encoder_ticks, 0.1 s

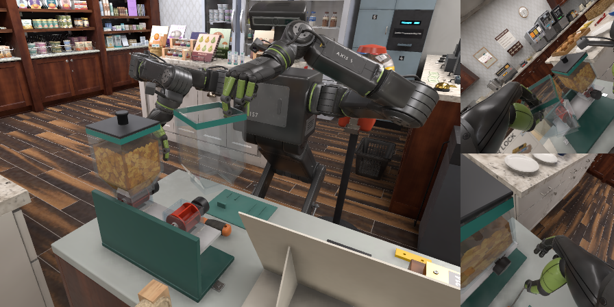R joints 107 32 -96 101 -99 99 -32, 520 -133 194, 21 34 -91, 26 -92 -28, 58, tips 15 10 125, 24 83 125, 6 83 125, -10 41 66, -22 39 60. L joints 107 45 -71 111 69 -76 49, 516 117 366, 34 -12 -93, -88 31 -36, 0, tips 14 -40 123, 24 -51 125, 7 -53 125, -10 -42 56, -22 -42 51. Torso joints 310. Base. Camera 1039 441 563, -77 -48 -43, -54 84 2
3271,2414,959,3196,917,3170,1686,58,15,10,125,24,83,125,6,83,125,-10,41,66,-22,39,60,3270,2564,1242,3307,2838,1185,2608,0,14,-40,123,24,-51,125,7,-53,125,-10,-42,56,-22,-42,51,310,0,0,2048

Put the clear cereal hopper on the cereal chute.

3271,2415,959,3196,917,3170,1686,59,15,10,125,24,83,125,6,83,125,-10,41,67,-21,39,60,3286,2460,1201,3237,2746,1119,2716,0,21,-74,104,19,-33,116,4,-36,115,-10,-42,56,-21,-42,51,310,0,0,2048
